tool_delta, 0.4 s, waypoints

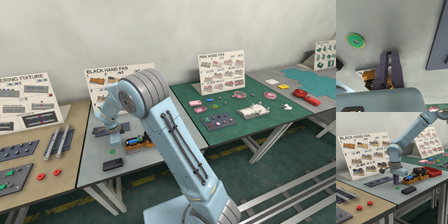R -261 568 420, 0 100 0, -32 0 95, 7. Base. Camera 584, 0 66 75, 100 0 0

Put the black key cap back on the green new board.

R482493446500500500497 B500500500
